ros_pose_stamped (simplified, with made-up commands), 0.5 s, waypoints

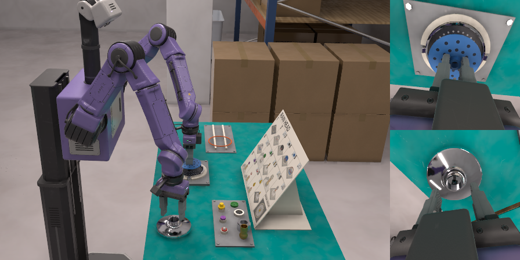R 372 -347 65, 0 0 -100, 94 -35 0, 54. L 408 26 63, 0 0 -100, 0 -100 0, 20. Base. Camera 473 -1591 937, -3 91 -42, 100 4 2
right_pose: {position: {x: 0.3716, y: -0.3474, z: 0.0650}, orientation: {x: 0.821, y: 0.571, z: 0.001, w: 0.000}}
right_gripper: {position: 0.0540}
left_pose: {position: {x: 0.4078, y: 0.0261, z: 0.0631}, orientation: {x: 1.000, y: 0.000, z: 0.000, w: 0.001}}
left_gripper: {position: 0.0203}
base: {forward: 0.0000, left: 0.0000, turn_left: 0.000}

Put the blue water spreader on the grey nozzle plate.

right_pose: {position: {x: 0.3712, y: -0.3475, z: 0.0649}, orientation: {x: 0.821, y: 0.571, z: 0.001, w: 0.000}}
left_pose: {position: {x: 0.4077, y: 0.0256, z: 0.0543}, orientation: {x: 1.000, y: 0.000, z: 0.001, w: 0.001}}
left_gripper: {position: 0.0136}
